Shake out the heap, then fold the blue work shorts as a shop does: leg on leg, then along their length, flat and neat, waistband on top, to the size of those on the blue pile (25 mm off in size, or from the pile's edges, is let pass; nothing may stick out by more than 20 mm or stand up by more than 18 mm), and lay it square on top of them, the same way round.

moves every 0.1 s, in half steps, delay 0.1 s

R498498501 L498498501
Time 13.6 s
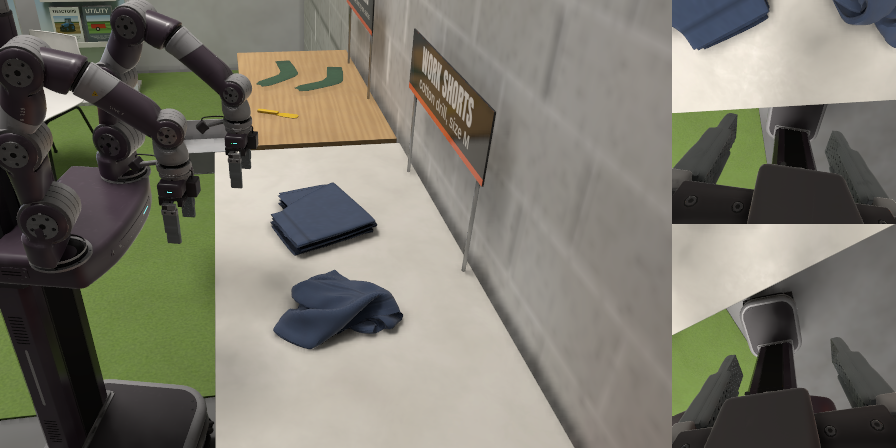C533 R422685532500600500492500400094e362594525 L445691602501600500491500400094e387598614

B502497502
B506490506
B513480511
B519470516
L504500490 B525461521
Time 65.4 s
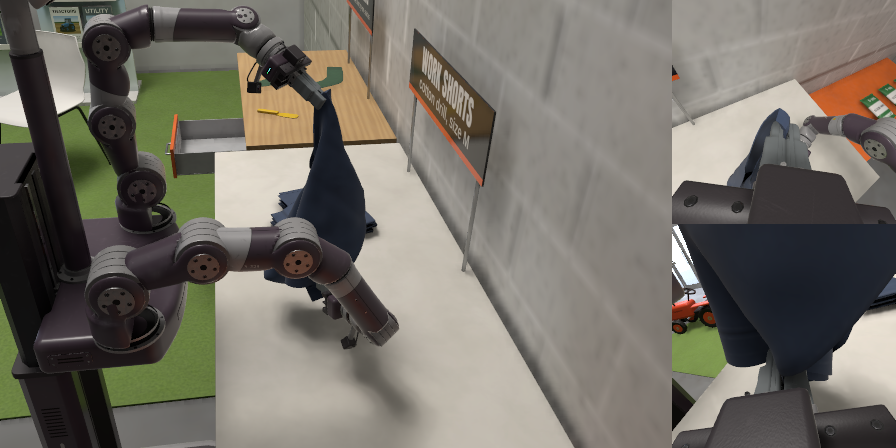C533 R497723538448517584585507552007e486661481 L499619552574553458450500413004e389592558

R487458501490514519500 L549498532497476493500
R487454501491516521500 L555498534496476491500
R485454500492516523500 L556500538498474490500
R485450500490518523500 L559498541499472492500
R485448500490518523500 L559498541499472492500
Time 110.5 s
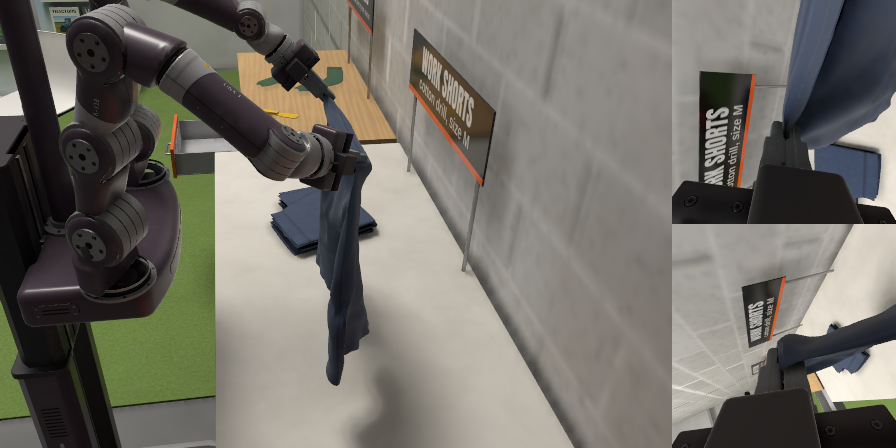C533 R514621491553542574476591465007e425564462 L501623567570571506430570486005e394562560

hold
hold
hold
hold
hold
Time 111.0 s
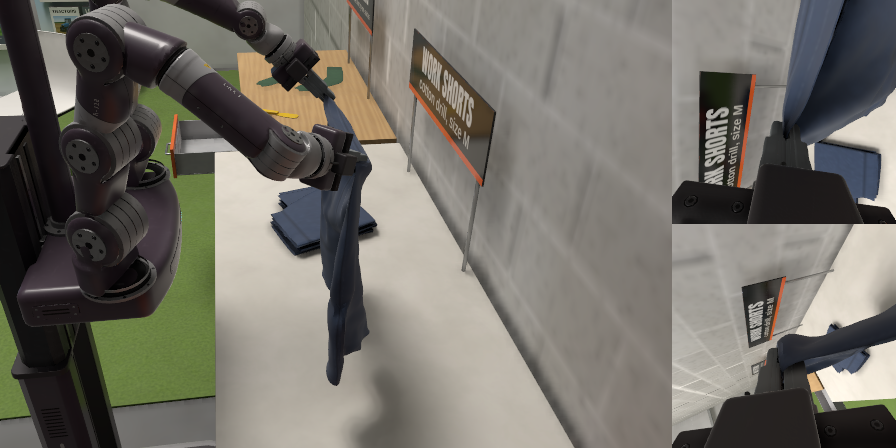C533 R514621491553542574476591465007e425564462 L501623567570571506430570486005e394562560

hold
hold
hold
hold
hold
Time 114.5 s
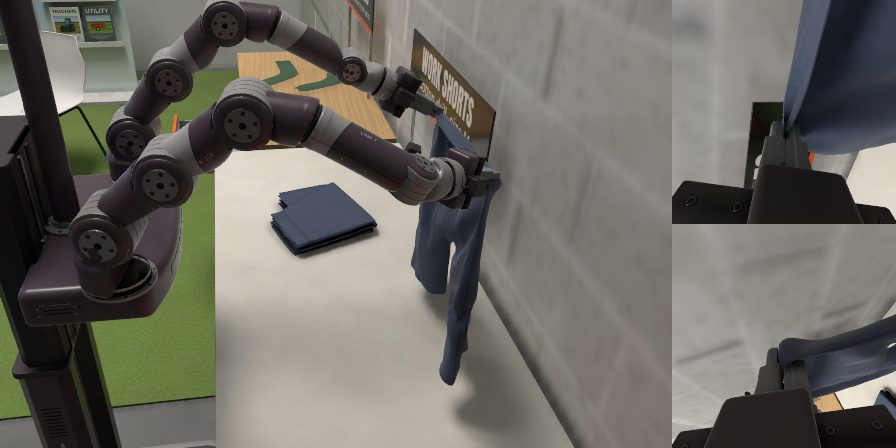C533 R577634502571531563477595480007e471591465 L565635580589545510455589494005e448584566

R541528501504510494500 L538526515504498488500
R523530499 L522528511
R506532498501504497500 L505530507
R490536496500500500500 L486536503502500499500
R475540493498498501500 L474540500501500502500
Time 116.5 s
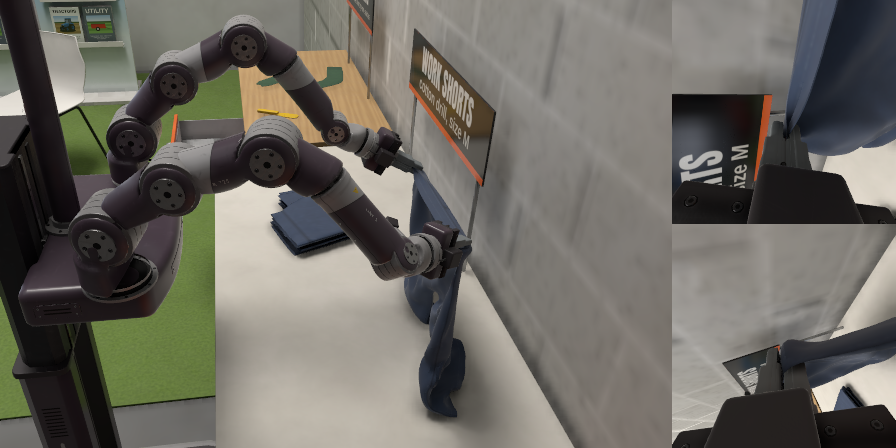C533 R566671500564533569479594474007e478603462 L553672579587548511453588494005e455593567

R419574487492482501500 L419574487499502509500
R417574486493482503500 L419574487499502509500
R413576487493482503500 L417576486499502509500
R412576486492482501500 L415576487499502509500
R412576486490480502500 L415574487499500509500
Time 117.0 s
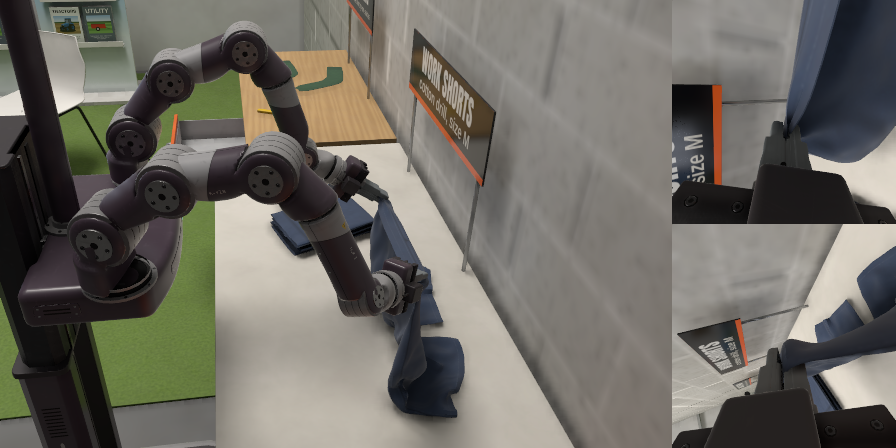C533 R546690497553539575482592465007e479608457 L534691575584554509446584494005e456597567

R412574486491480504500 L417572486499500509500
R415570487491482504500 L419570487499502509500
R418568488492482501500 L421568486499502509500
R420568489491482499500 L424568487497502510500
R422566488491484499500 L424566487497502510500
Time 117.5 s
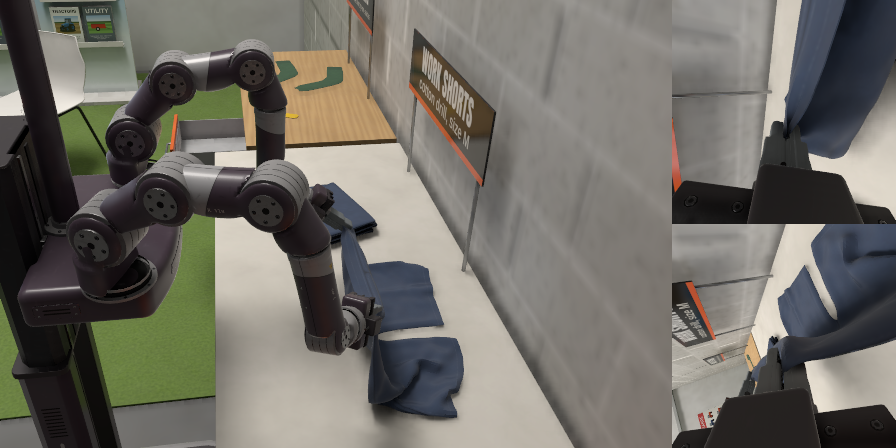C533 R524710494540546580487589455007e480617451 L512710572579560508440580495005e460607567

R422566488491484499500 L425566489500500511500
R422566488491484499500 L424566487500500511500
R421566486491484499500 L424566487498502512500
R422564488490484497500 L424564487498502512500
R424560487490486497500 L426560489500500511500
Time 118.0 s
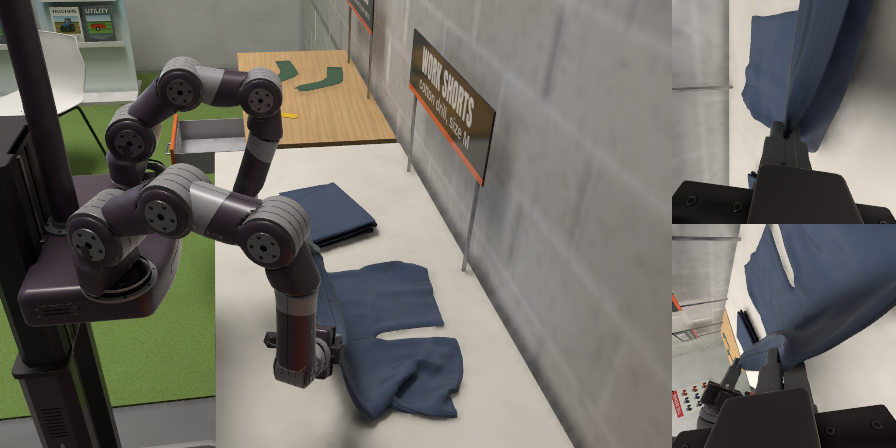C533 R504728490528551581496585448007e481630444 L493729568573568506433574494004e463622566

R426556489491486499500 L426556489500500511500
R428550488493486499500 L427550490499502509500
R429544490493486499500 L431546489499502509500
R431540489491488499500 L431540489499502507500e500560496
R431538489490490497500 L429536490499502507500
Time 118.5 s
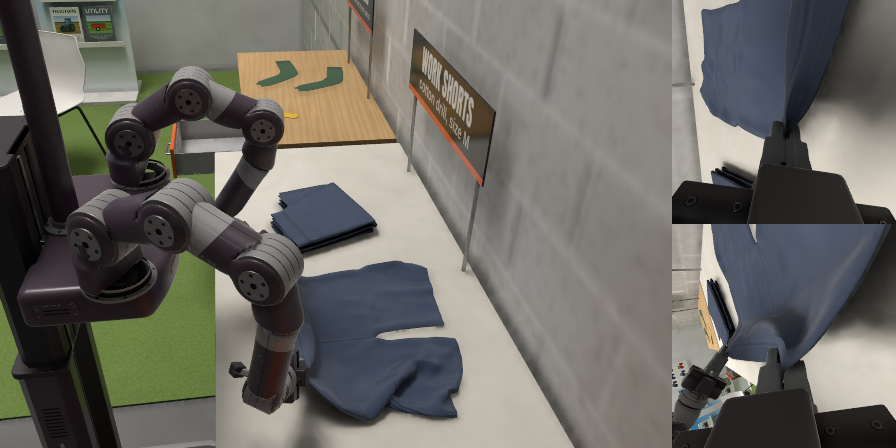C533 R485742487519556581504582442007e478641437 L474743565567574505426568495004e464638564

R431534489490490497500 L429534490499502507500
R428532488490490497500 L429532490500502506500
R433528488492492497500 L434528490500504506500
R440524490492492497500 L440524490
R452520493493492499500 L451520492500502504500
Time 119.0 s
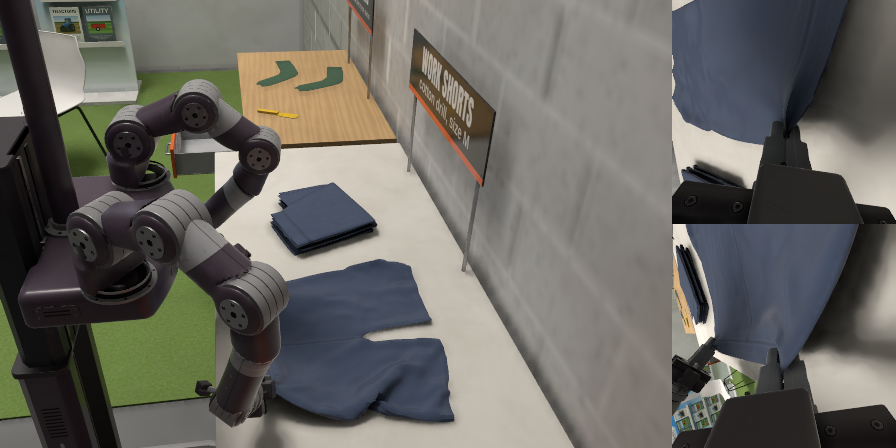C533 R467752484514561578512577437007e472649430 L457753563563577503423563496004e461653562

R465514494 L464514495
R481506497497498499500 L480506499499500503500
hold
R496498501498500501500
L498500501
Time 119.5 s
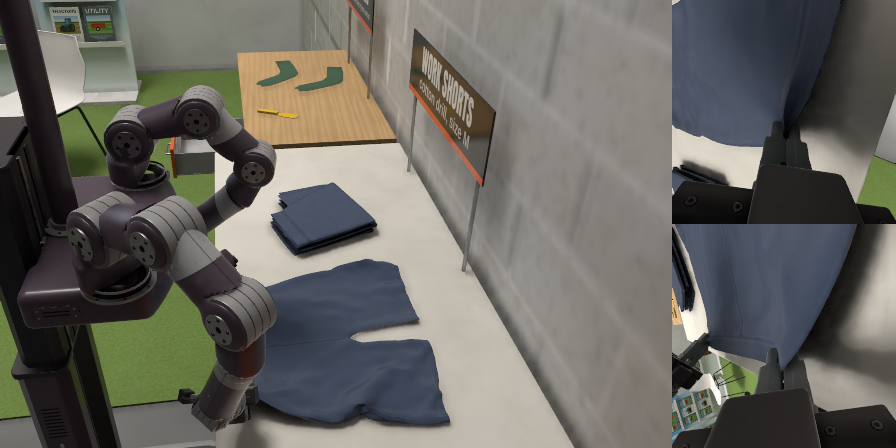C533 R460755482512564576515575435007e469652426 L449756561561579503421562497004e459659560

R498498501
hold
hold
R498498501500500500510 L498498501500500500510
L498498501500500500504
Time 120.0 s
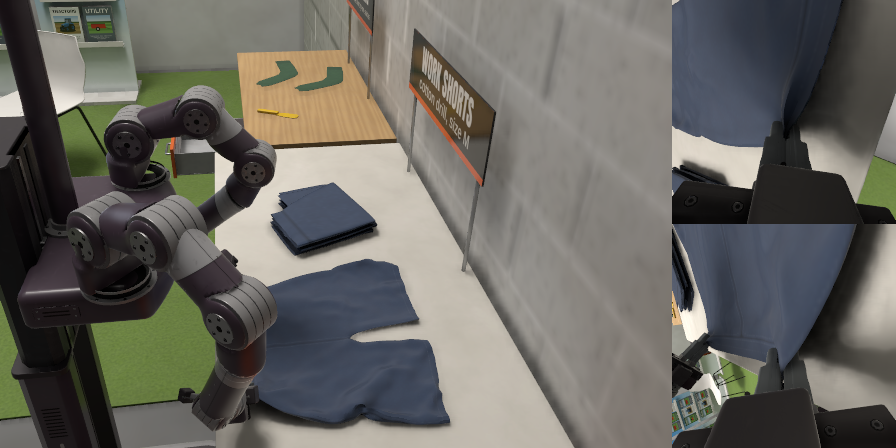C533 R460755482512564576514575435007e469652427 L449756561561579503421561497004e459659560

hold
hold
hold
R498498501499500498492
hold
hold
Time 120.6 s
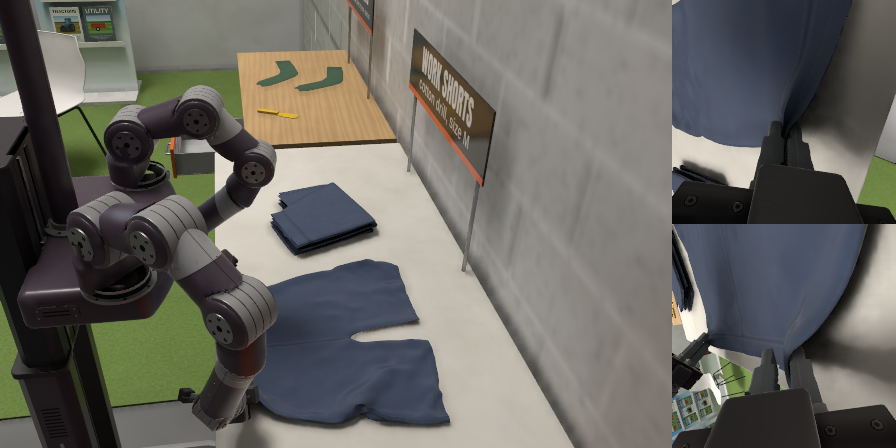C533 R460755482512564576514575435012e469652427 L449756561561579503421561497007e459659560

hold
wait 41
R498500501500500500507 L498498501500500500508
hold
R498498501
hold
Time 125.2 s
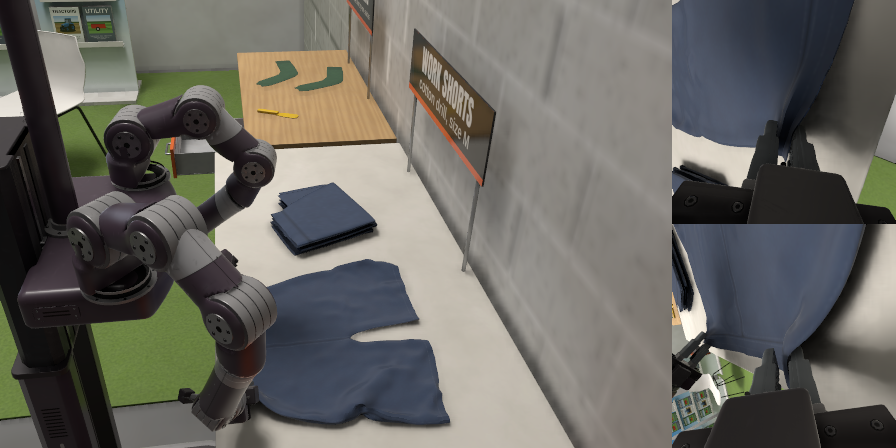C533 R460755482512564576514574435015e469652427 L449756561561579503421561497016e459659560

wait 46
R498498501500500500508 L498500501499500498507
hold
L496498501
hold
R497498503500500500508 L498498501500500500508
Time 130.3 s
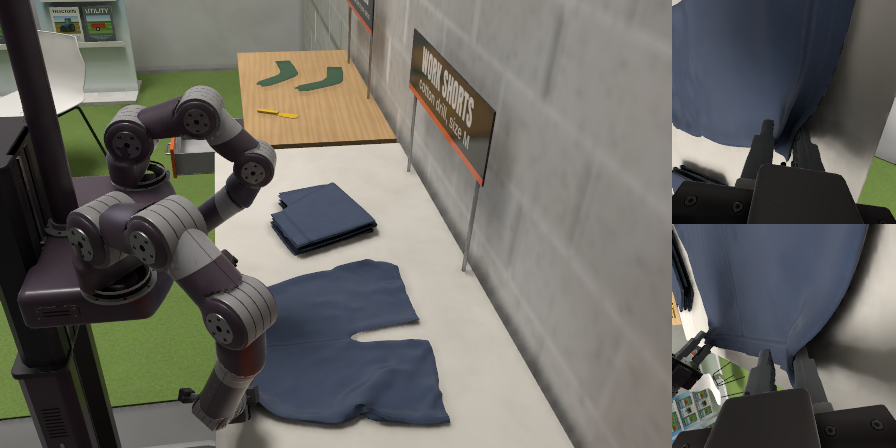C533 R460755482512564576514575435023e469652427 L449756561562579503421562496023e459660560

hold
R498498501500500500505 L498498501500500500505
hold
R497496499
R496492495 L496498506500500504500
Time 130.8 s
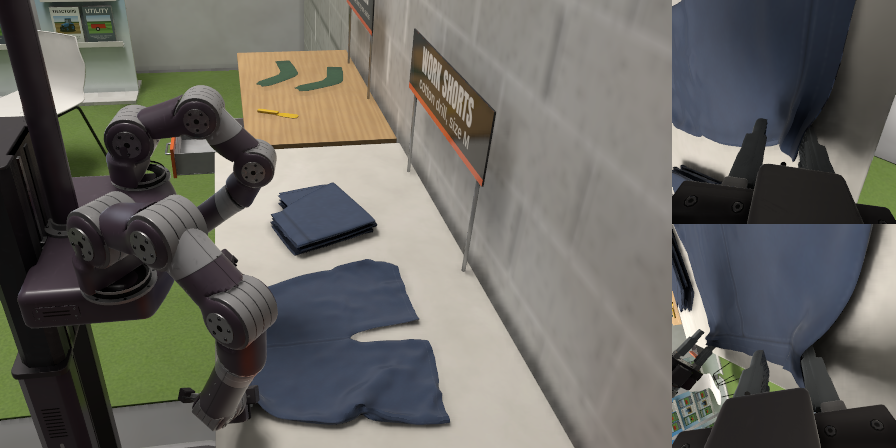C533 R460755482512564576514575435036e469652427 L449756561562579503421562497036e459659560

R496488491500500500504 L494498513499498507504
R496484484 L493496520500498511500
R494478479 L491496525500496515500
R493474477 L490496528499494520500
R495474476500498500505 L488496529499494524504
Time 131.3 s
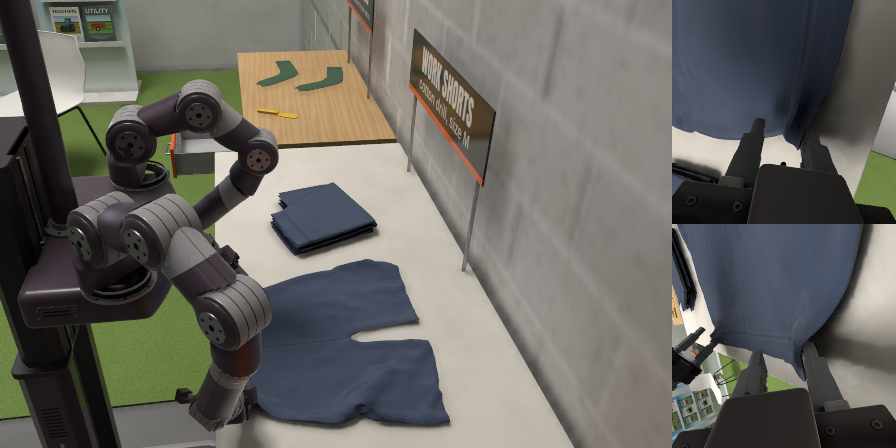C533 R459752479512564576514575435040e467649423 L448755565555583504417555495040e460655570

R496472478 L488496529500494526500
R496472480 L487494527500494526500
R498474484499500498500 L489492520500494526500
R504476488497502499503 L489490515499492524503
R510476492494502496500 L493488509497488520500
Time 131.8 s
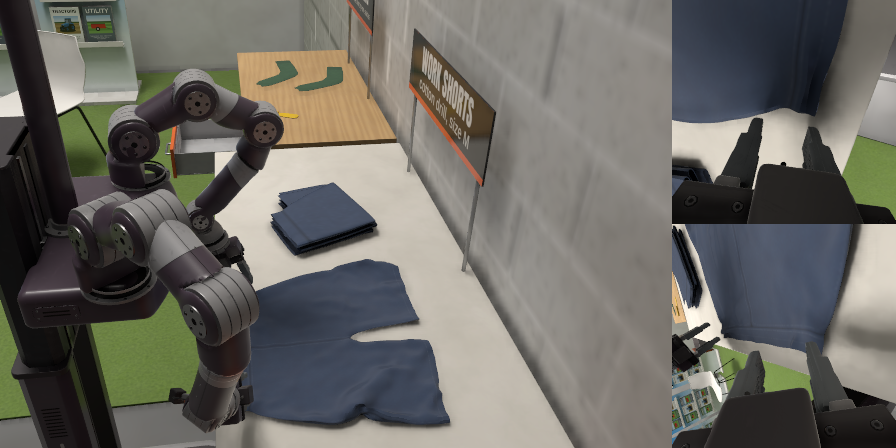C533 R459745473512564576515574435045e463641417 L445754572535593505407536490044e461643579

R517476493491504493500 L497486503497482514500
R523476493487506490500 L502482499496478510500
R531476492482508488503 L506476498495474509504
R539476495480512487500 L508470499495474509500
R543476495476512484500 L510466498495474509500
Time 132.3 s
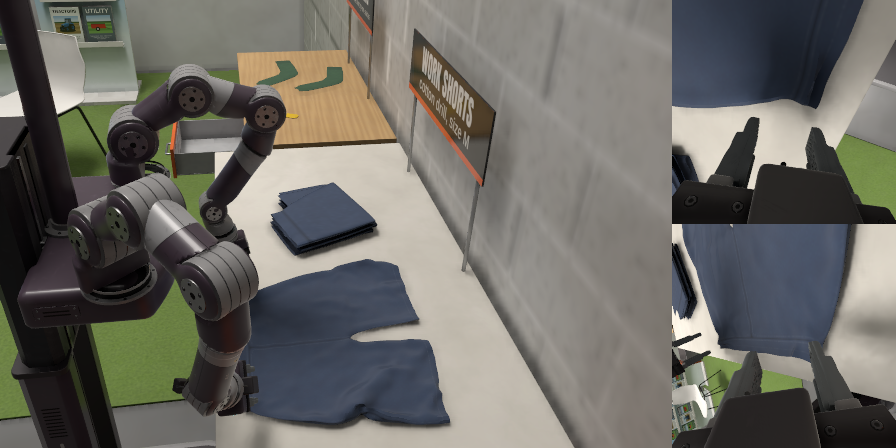C533 R464739471519571568516566427051e464631421 L446750572522597507406523473051e463632576

R533480497481510486500 L507472497496480506500
L504488499497490503500
hold
hold
L497498499
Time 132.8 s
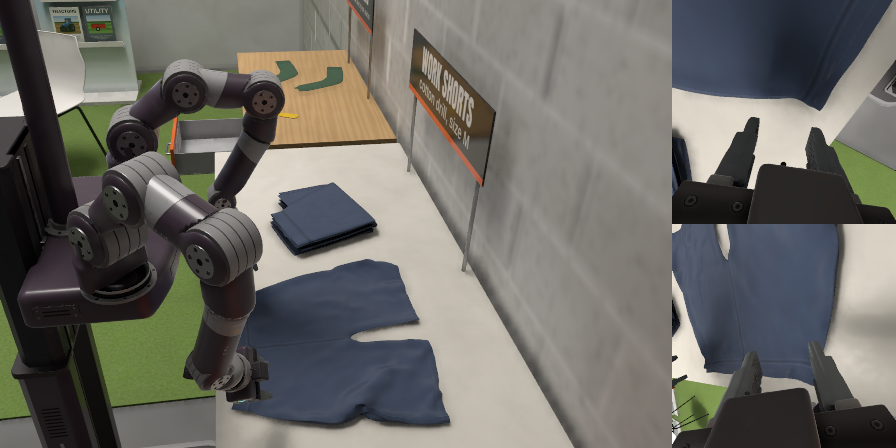C533 R471735470530576557516555418051e464624428 L448745572516598506410517459051e463624573

hold
hold
R496496500
R494496500
hold
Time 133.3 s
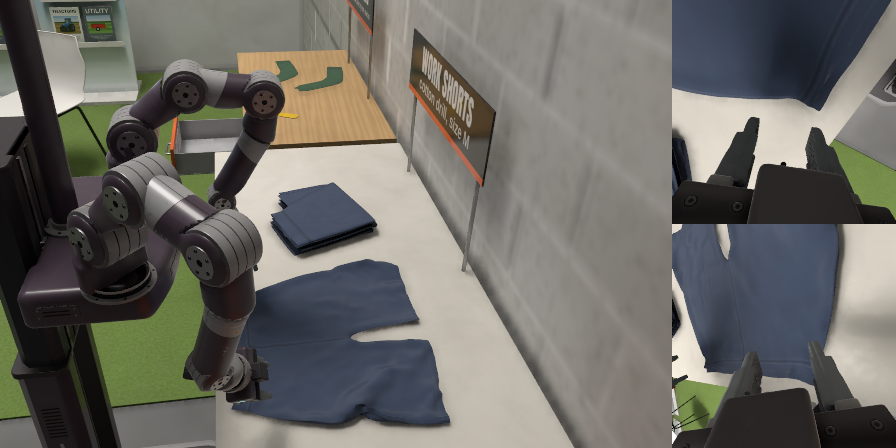C533 R471735470530576558516555418051e464624428 L447745571516598506410517460051e463624573

hold
R521490498488506492503 L506482498497488503503
R543480495476512484500 L511466496494478507504
R552474496468514480500 L515458494495472509500
R552472496468514478500 L517458493495472509500
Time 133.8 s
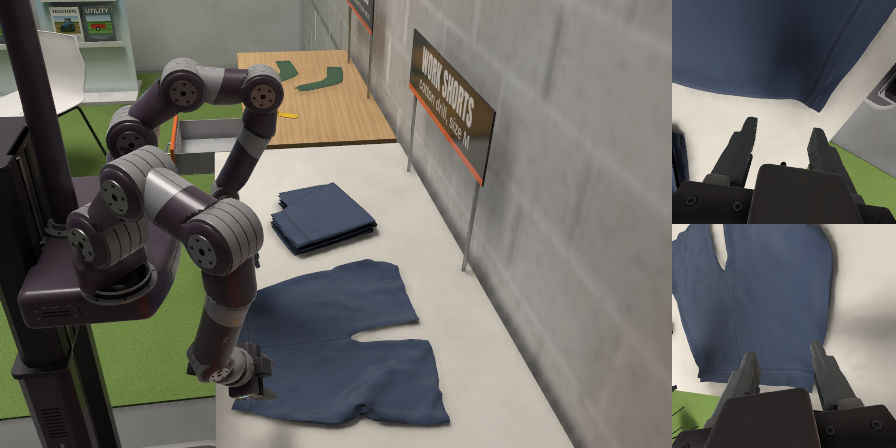C533 R475733469536579550515548414054e464620433 L449741571514599506413515452055e462619572

R554472495470514478500 L516456491493472509500
R553472494470516480504 L515458490493472509504
R553472494470516480500 L515460490495470509500
R550472495470514480500 L513460488495472509500e486456491
R548470496473514481500 L510462487494472507500e486460491
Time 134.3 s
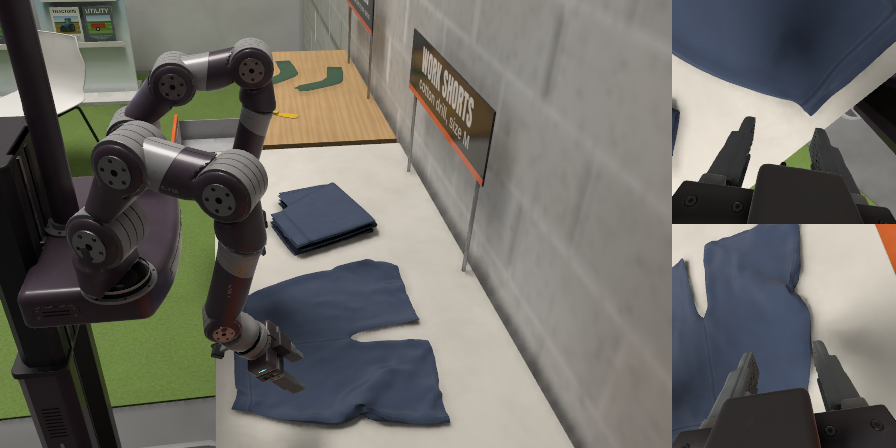C533 R489727468556580522509520402058e465612453 L453730568505600503428505431059e458604567

R540472497476512484500 L510468487496474506500e486468491
R525482498485508489500 L503482492497484503500e491482495
L501492497
hold
hold
